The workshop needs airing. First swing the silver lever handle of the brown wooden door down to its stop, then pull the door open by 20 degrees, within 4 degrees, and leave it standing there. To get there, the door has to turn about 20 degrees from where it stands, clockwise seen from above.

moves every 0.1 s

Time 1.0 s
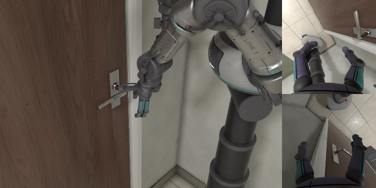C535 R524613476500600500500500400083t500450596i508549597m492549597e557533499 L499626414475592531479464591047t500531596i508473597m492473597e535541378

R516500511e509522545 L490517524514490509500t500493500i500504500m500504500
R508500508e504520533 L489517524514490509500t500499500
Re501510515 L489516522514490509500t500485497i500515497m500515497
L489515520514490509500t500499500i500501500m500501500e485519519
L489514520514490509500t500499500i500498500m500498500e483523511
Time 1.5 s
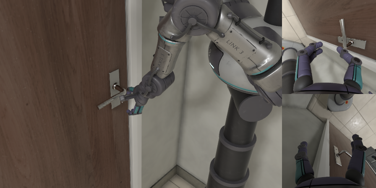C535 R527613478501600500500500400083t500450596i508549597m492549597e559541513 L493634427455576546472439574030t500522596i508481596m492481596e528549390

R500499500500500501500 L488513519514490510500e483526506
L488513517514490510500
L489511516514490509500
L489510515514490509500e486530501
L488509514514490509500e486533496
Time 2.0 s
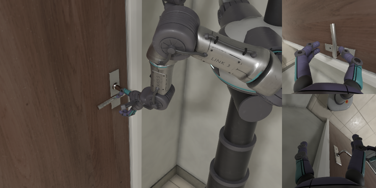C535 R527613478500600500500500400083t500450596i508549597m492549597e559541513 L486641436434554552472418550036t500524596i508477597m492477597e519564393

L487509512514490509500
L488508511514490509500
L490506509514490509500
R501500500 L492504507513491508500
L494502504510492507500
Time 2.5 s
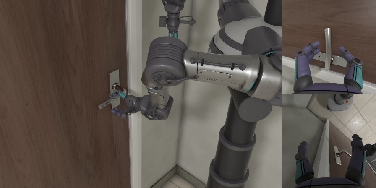C535 R527613478500600500500500400083t500450596i508549597m492549597e559541513 L480644441418530549479405524036t500524596i508477597m492477597e515580393

L497501502507495505500
L499500501504498502500
hold
L500500500
hold
L495502502t500497500i500503500m500503500
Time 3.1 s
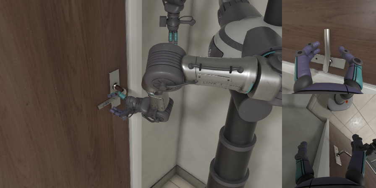C535 R527613478500600500500500400083t500450596i508549597m492549597e559541512 L480644441416525548482403518036t500524596i508477597m492477597e515584394

L485506508t500495500i500505500m500505500
L477509512t500495500e501516504
L475508513t500495500i500505500m500505500e501517503
L478507512t500494500i500505500m500505500e502515506
L484505510t500494500i500505500m500505500e502512504
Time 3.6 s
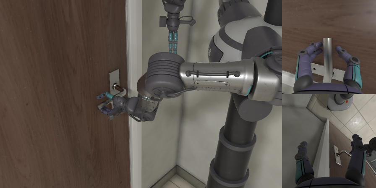C535 R527613478500600500500500400083t500450596i508549597m492549597e559540512 L469648447416525548482403518023t500517596i508483597m492483597e515591396

L490503506t500494500i500505500m500505500e501510501
L495501502t500494500i500505500m500505500
Lt500494500i500505500m500505500
Li500505500m500505500
Lt500492497i500506498m500506498
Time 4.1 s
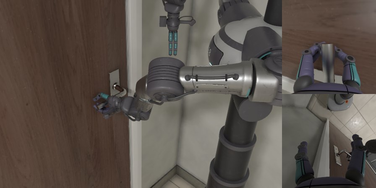C535 R527613478500600500500500400083t500450596i508549597m492549597e559541513 L466648448416525548482403518007t500509596i508490597m492490597e516594396

L501502500502499498500t500499500i500502500m500502500
L501508500506499494500i500501500m500501500
L502514501510500490500
L504517502513500488500e502518489
L505519503514500487500t500501500e504524485
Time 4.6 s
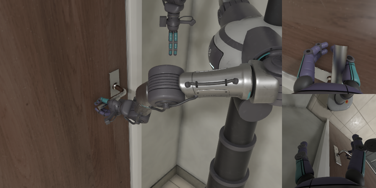C535 R527613478500600500500500400083t500450596i508549597m492549597e559541513 L467653449419529551469405506004t500508596i508493596m492493596e516598394

L507520505514501486500e505528486
L508520506514501486500e508528486
R500500500 L510518507513500486500t500498499e509528489
L510517508513500487500t500497499e512529492
L511515509514500487500e513527494
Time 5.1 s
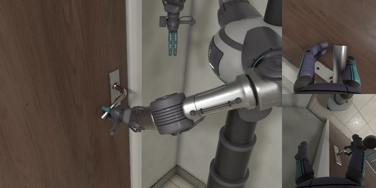C535 R527613478500600500500500400083t500450596i508549597m492549597e559541512 L471663452428535559446417484006t500510596i508493596m492493596e520612387

L512513509514500487500t500496499e513525496
L511511509513500488500e513522498
L509508508509500491500e511518500
L506505505505500496500t500496499e507510501
L505504504t500495499e504506502
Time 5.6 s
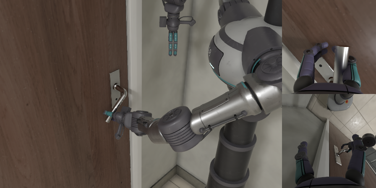C535 R527613478500600500500500400083t500450596i508549597m492549597e559541512 L474666454434537566433433470007t500511596i508493596m492493596e525620385

Lt500493499
hold
L506504503t500492499
L509503499501501501500t500491499
L515503493501503501500
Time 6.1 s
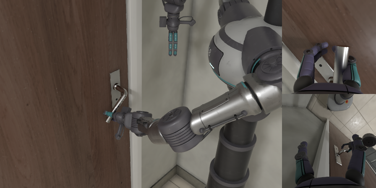C535 R527613478500600500500500400083t500450596i508549597m492549597e559541512 L474666454435537566432433470007t500511597i508493596m492493596e524620384

L522503485501504501500t500490498
L527503477500505501500
L530502470499506503500t500490497
L529501466498507505500t500490497
L526499463496508508500
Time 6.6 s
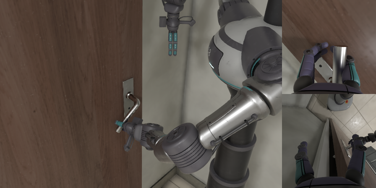C535 R527613478500600500500500400083t500450596i508549597m492549597e559541512 L485666440441537572431431479002t500506596i508493596m492493596e527619366

L523496462494508510500
L520494461494507511500t500496499
L517494462494507511500t500498499e523494464
L515494465494506511500t500500499
L512493468494506512500t500501500
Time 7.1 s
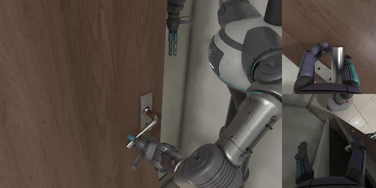C535 R527613478500600500500500400083t500450596i508549597m492549597e559541512 L494663419444535575443418496000t500503595i508493596m492493596e537615347

L509493472494505512500
L507492476494504511500t500501501
L505492480494504511500t500501500
L503492483495503512500t500501500
L503492483495502512500t500497499
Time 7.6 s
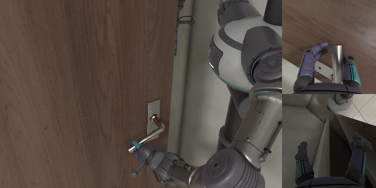C535 R527613479500600500500500400083t500450596i508549597m492549597e559541512 L496659408444533576461408510008t500512597i508493596m492493596e542609339

L504491484495502512500
L503491487495502511500t500492497
L502492492496501510500t500490497
L501494494497500508500t500487496i500501500
L502497495t500485495
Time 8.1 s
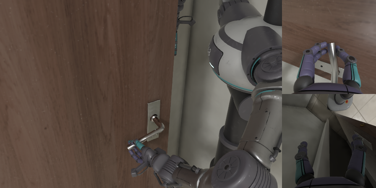C535 R527613478500600500500500400083t500450596i508549597m492549597e559541512 L496654403440528575478404519013t500516599i508491597m492493596e545607336

Lt500484494i500503499
L502500498500500501500t500483493
Lt500482492
Lt500481491i500505498
L502499497499500501500t500484491i500501498m500496500
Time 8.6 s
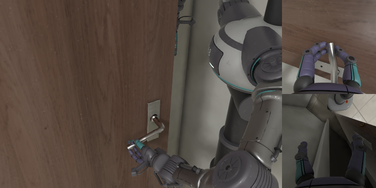C535 R527613478500600500500500400083t500450596i508549597m492549597e559541512 L496654403439527575480404519012t500515598i508490598m492493596e546607335

L502496497498500504500t500487492i500498498m500493500
L501493497497500506500t500492492i500494498m500490500
L501490497497500506500t500497494i500491498m500489500
L501489499498501505500t500504497i500487499m500488500
L500490500t500511500i500487500m500488500
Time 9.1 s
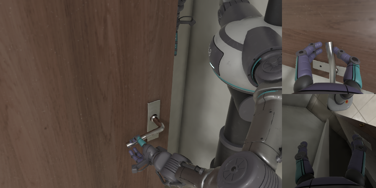C535 R527613478500600500500500400083t500450596i508549597m492549597e559541512 L496650402437525574488403523023t500514592i508479596m492480597e547605334

L501492500t500514501i500490501m500489500
L503494497500500501500t500513502m500493500
R500500500 L508495492t500510502
L513494486t500505502
L519492479
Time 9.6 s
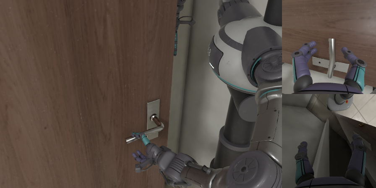C535 R527613478500600500500500400083t500450596i508549597m492549597e559541512 L499647398437525574489403523049t500530595i508470597m492470597e551602331

L524490472
R501499500 L525490472
L520492478
L515494483
L511496487
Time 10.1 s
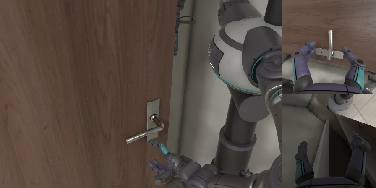C535 R527613478500600500500500400083t500450596i508549597m492549597e559541512 L510643386437525574489403523050t500531596i508470597m492470597e565594325

L506498493
L502499498
hold
hold
hold
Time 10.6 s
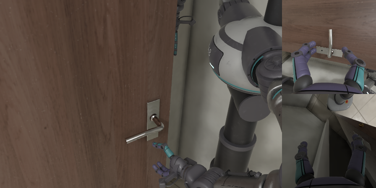C535 R527613478500600500500500400083t500450596i508549597m492549597e559541512 L511642384437525574489403523050t500531596i508470597m492470597e568593325

hold
hold
hold
hold
hold
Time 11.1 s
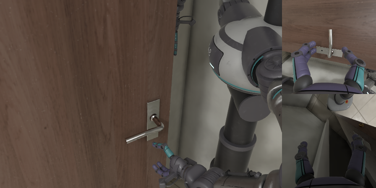C535 R527613478500600500500500400083t500450596i508549597m492549597e559541512 L511642384437525574489403523050t500531596i508470597m492470597e567593325

done
